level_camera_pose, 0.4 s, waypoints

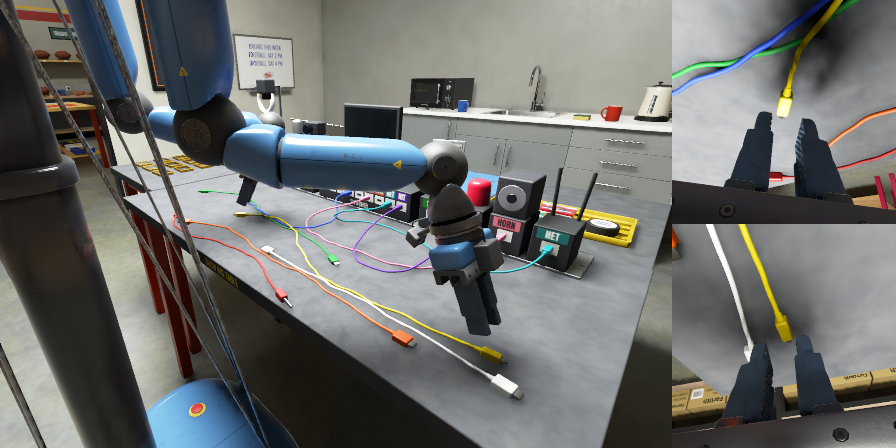R 206 319 401, 29 91 -31, 73 0 69, 22. L -267 321 953, -42 91 4, -9 0 -100, 22. Base. Camera 377, 0 39 92, 100 1 0
R551580350529591469573500569022 L433580488458591504491500400022 B500500500

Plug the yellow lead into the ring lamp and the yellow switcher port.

R554589348532591472565500576022 L431589489458591504492500400022
